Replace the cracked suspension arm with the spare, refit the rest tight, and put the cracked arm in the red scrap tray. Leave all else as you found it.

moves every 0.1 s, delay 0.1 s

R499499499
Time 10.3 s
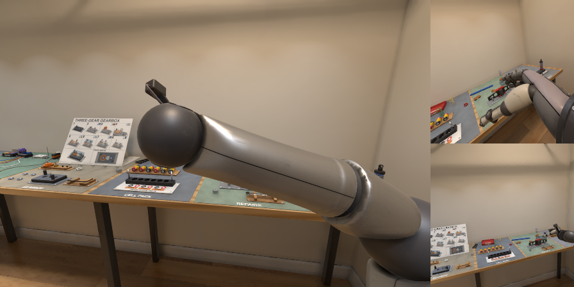C513 R494520346465539585590488542081t513490603i518589604m503590605r489590602e555537293 E470512

R499498499
R499496499e500496500
R499492499e500492500
R499487499e500487500
R499482499e500483500
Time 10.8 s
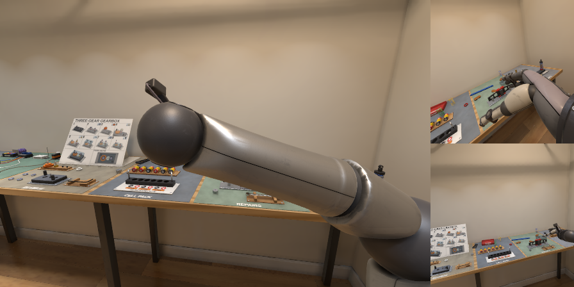C513 R494520346465539585590488542081t513490603i518589604m503590605r489590602e555537293 E470512

R499478499e500478500
R499473499e500475500
R499469499e499472499
R499467499e499471499
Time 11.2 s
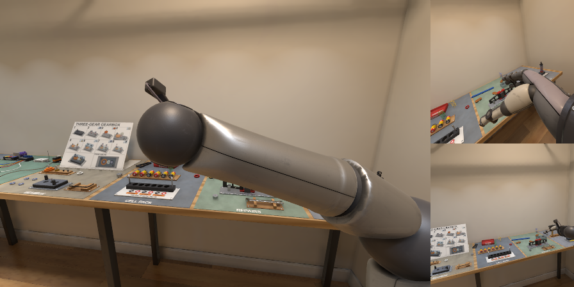C513 R493519346465539585590488542081t513490603i518589604m503590605r489590602e555537293 E470512

R499468499e499471499
R499471499e500472500
R499471500e500472500
R499472500e500472500
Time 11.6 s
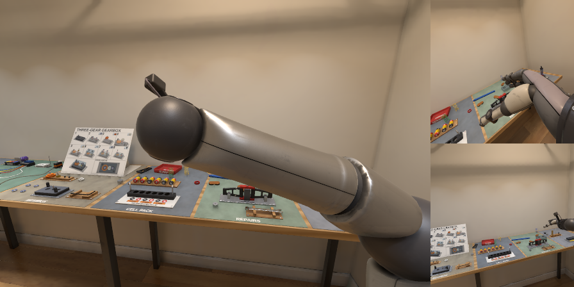C513 R494518346465539585590488542081t513490603i518589604m503590605r489590602e555537293 E470512

R499472500e500472500
R499471499e500472500
R499471499e500472500
R499472499e500473500
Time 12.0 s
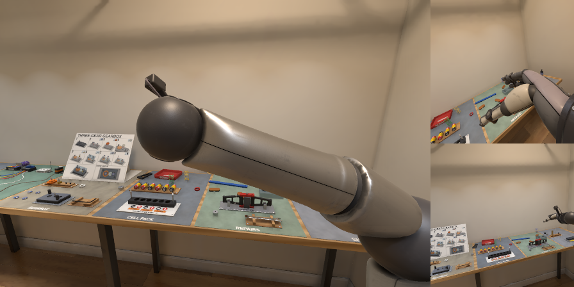C513 R494518346465539585590488542081t513490603i518589604m503590605r489590602e555537293 E470512

R499473499e500474500
R499474499e500474500
R499474499e501474500
R499473499e500473500
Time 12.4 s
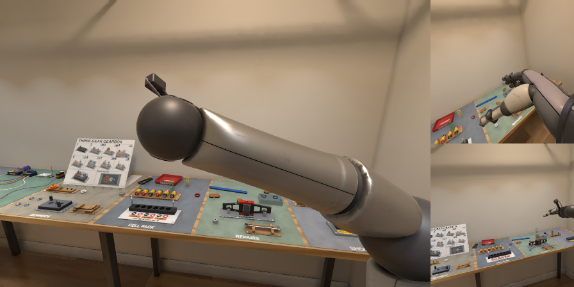C513 R494518346465539585590488542081t513490603i518589604m503590605r489590602e555537293 E470512

R499473499e500473500
R499473499e500473500
R499472499e500473500
R499473499e500473500
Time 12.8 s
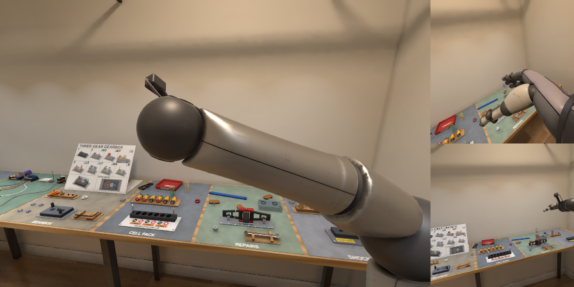C513 R494518346465539585590488542081t513490603i518589604m503590605r489590602e555537293 E470512

R499472499e500473500
R499473499e500473500
R499472499e500473500
R498472499e500473500
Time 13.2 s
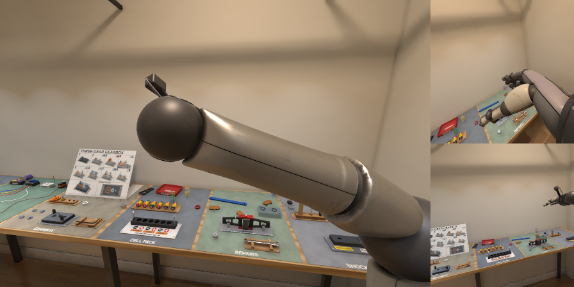C513 R494518346465539585590488542081t513490603i518589604m503590605r489590602e555537293 E470512

R498472499e500473500
R498472499e500473500
R499473499e500474501
R499473499e500474500
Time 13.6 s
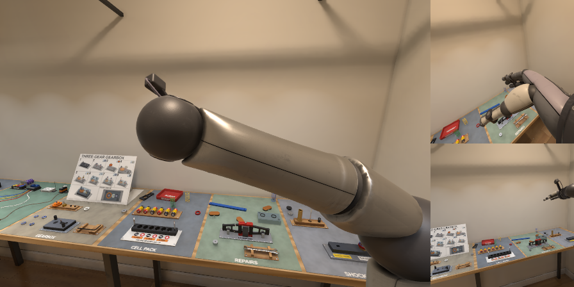C513 R493518346465539585590488543081t513490603i518589604m503590605r489590602e555537293 E470512

R499474499e501474500
R499473499e500473500
R499472499e500473500
R499473499e500474500
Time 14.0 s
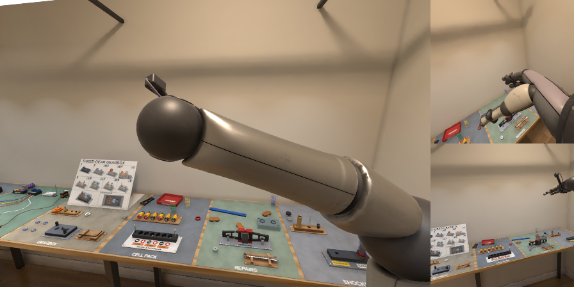C513 R494518346465539585590488542081t513490603i518589604m503590605r489590602e555537293 E470512

R499474499e500474500
R498476499e501475501
R498479499e502475502
R499484499e502480502
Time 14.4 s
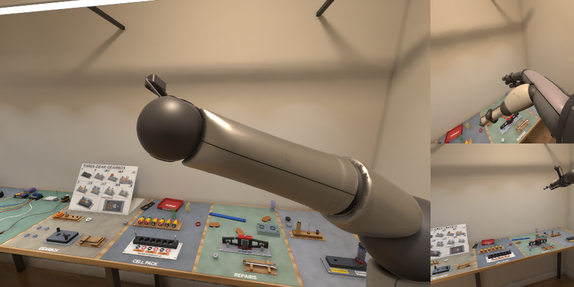C513 R494518346465539585590488542081t513490603i518589604m503590605r489590602e555537293 E470512

R499488499e501486501
hold
hold
hold
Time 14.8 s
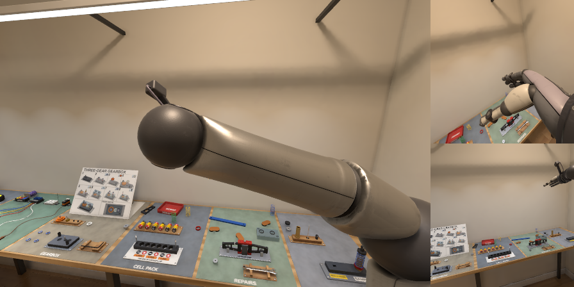C512 R494520346465539585590488542081t513490603i518589604m503590605r489590602e555537293 E470512

hold
B501500498
B507497492
B517494483
B527490472
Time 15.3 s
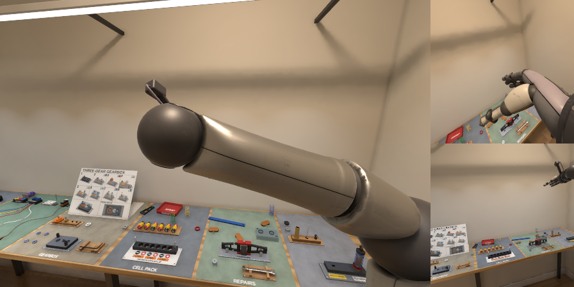C512 R494520346465539585590488542081t513490603i518589604m503590605r489590602e555537294 E470512

B535487462
B543483453
B550480446
B555478440
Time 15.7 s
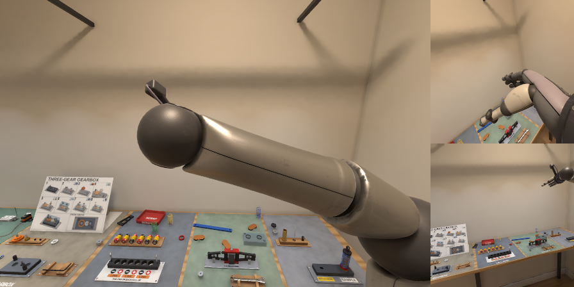C512 R494520346465539585590488542081t513490603i518589604m503590605r489590602e555537294 E470512

B558476436
B561474433
B562474432
B561474432
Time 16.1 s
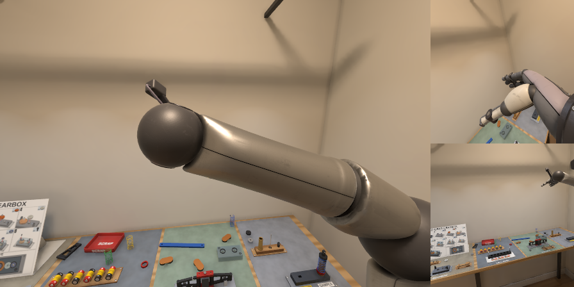C512 R494520346465539585590488542081t513490603i518589604m503590605r489590602e556537293 E470512

B559475435
B556477439
B551480444
B545482450
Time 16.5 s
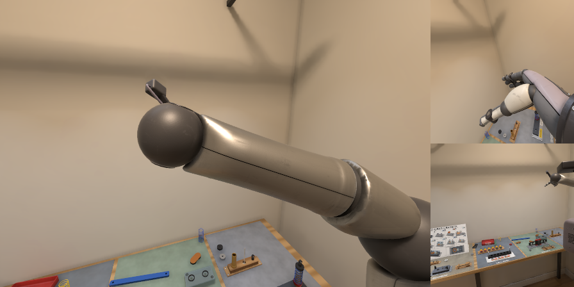C513 R494520346465539585590488543081t513490603i518589604m503590605r489590602e555537293 E470512

B538485458
B530489468
B520492478
B510496488
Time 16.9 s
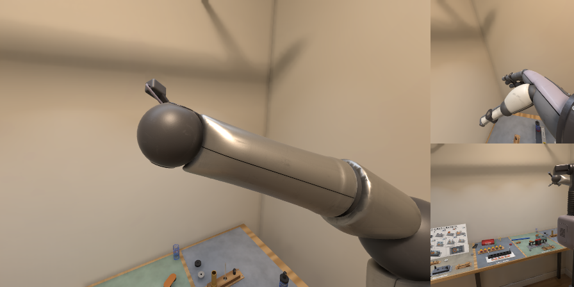C513 R494520345465539585590488543081t513490603i518589604m503590605r489590602e555537292 E470512

hold
hold
hold
hold
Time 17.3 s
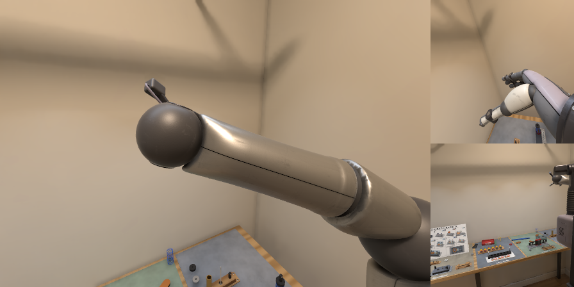C512 R493520345465539585590488543081t513490603i518589604m503590605r489590602e555537293 E470512

hold
hold
hold
hold
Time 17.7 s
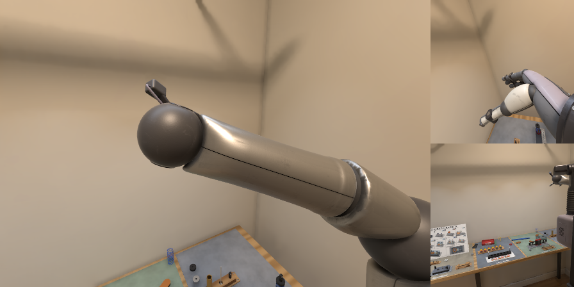C513 R494520346465539585590488542081t513490603i518589604m503590605r489590602e555537293 E470512

E506508
E522531
E544564
E566596
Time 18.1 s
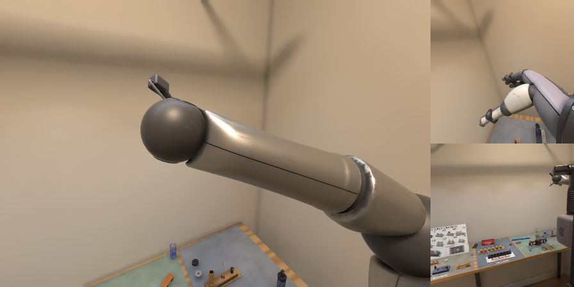C515 R497519346467539586591488540081t513490603i518589604m503590605r489590602e557536291 E471515

E581616
E584620
E575607
E554578
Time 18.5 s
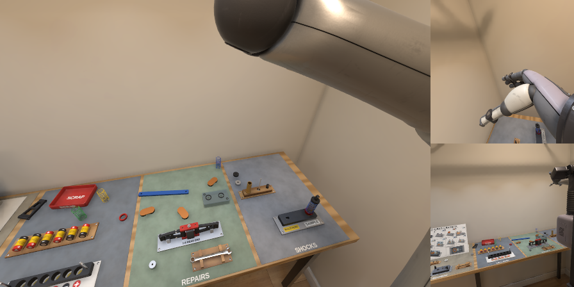C540 R533509343495539592599488510081t513490603i518589604m503590605r489590602e574527273 E489540

hold
hold
hold
hold
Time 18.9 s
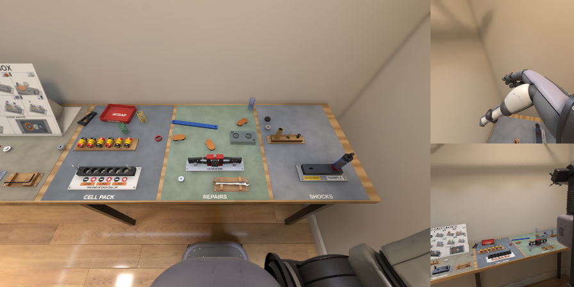C556 R553504338512539591599488492081t513490603i518589604m503590605r489590602e580522262 E500556

hold
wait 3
Ri498500500m500490501r500495501
Ri497500500m500463490r500472498
Ri496500500m501450470r501448478
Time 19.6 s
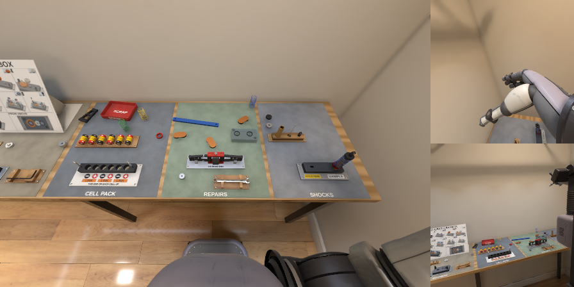C556 R554504338513539591599488492081t513490603i517589604m503584606r489587603e580522261 E500556

Rm502461461r502452460
Ri498500500m502481469r501472457
hold
Rm500498494r501499489
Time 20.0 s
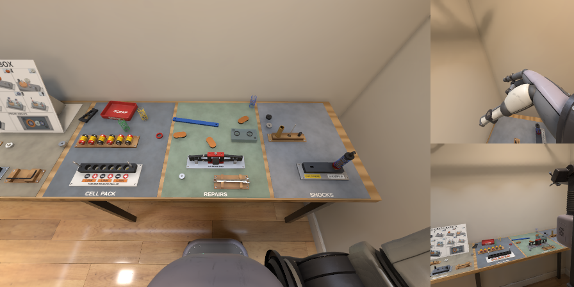C556 R554504338513539591599488492061t513490603i513589604m505538568r491534563e580522261 E500556

Rm500500496r500500496
R498501501500500501500t500507501i500493501m500500497r500500498
R497503503501500503500t500510499i499489497
R493510508502499508500t500512495i500489495
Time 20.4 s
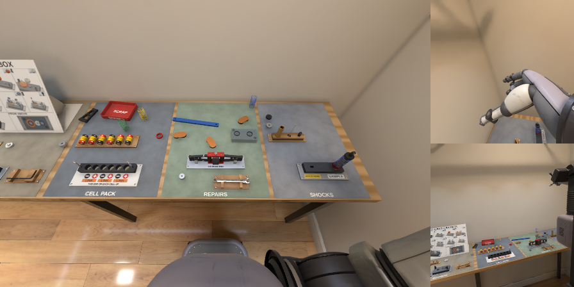C556 R554504338512539591599488492056t513493604i513585605m505537563r491534556e580522261 E500556

R487522517504498517500t500512488i500487486
R481535525505498526500t500511488i500489489
R477546531506498534500t500511491i500490492
R475552531506500539500t501511496i501490498
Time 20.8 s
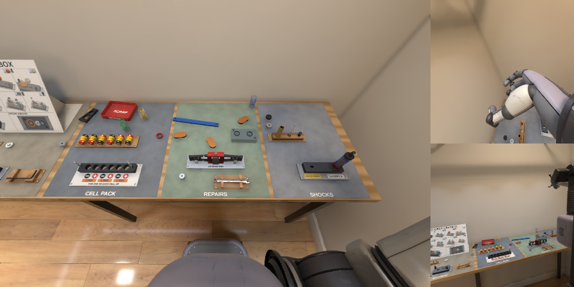C556 R549512344503536593599509493032t513508593i513568592m505537563r491534556e580523265 E500556

R475555528505503541500t501510498i502488500
R476556524503506542500t501512499i501489500
R477556520501509542500i501495500
R477555516499511542500i500497500
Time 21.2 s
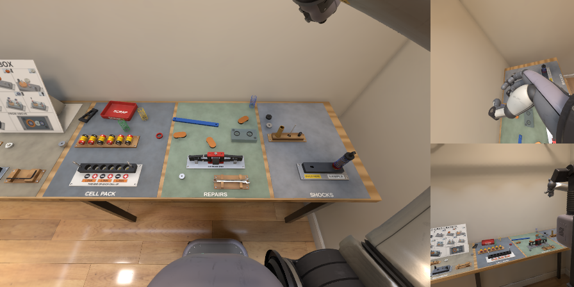C556 R541530353491529595584554492013t514521590i514555592m505537563r491534556e581529273 E500556

R478554511497513541500t500501500i500499500
R478554507495515540500t500497499i501494498m500500499r500500499
R478553504493517538500t500496500i500499500m500500499r501500500
R478552501492519537500t500501499i500497499r500500499e501522516
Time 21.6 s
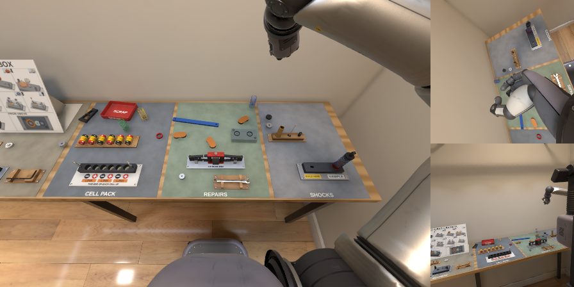C556 R534549357492528596548585479009t514523590i515552591m505536562r491534555e581536280 E500556

R478550499490521536500t501509497i501493497m500500498r500500498e501522515
R478549496488522535500t500502500i500501500m500500501r499500500e501522514
R478548493487524533500t500500501i499503501r500500501
R478546490485525532500
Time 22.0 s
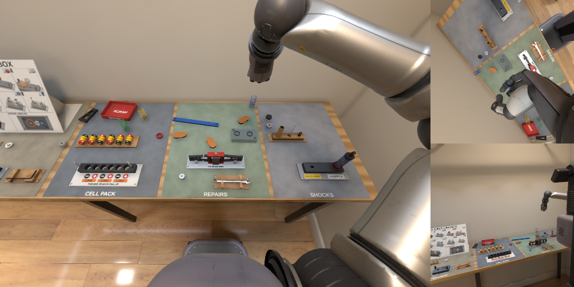C556 R527566357501538593503593462004t514527589i515549590m505536561r491534554e582543285 E500556

R478544488484526530500t500499501
R478542486483526529500
R478539485482527528500
R477537483480527526500
